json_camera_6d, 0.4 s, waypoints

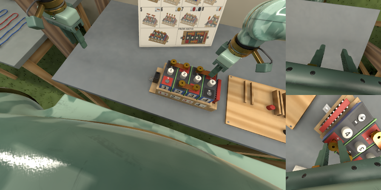R 291 -93 454, 0 38 92, -78 57 -24, 24. L -249 -204 433, 0 38 93, -89 -41 17, 42. Base. Head 19 68. Camera 496, 0 -38 -92
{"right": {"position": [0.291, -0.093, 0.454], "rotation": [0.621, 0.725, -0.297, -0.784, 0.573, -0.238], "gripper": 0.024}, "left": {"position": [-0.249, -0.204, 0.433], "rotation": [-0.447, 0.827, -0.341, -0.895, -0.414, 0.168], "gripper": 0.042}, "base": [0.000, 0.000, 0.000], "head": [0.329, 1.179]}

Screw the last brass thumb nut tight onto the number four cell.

{"right": {"position": [0.291, -0.094, 0.455], "rotation": [-0.232, 0.901, -0.368, -0.973, -0.218, 0.079], "gripper": 0.000}, "left": {"position": [-0.249, -0.204, 0.433], "rotation": [-0.447, 0.827, -0.341, -0.895, -0.414, 0.169], "gripper": 0.042}, "base": [0.000, 0.000, 0.000], "head": [0.329, 1.179]}
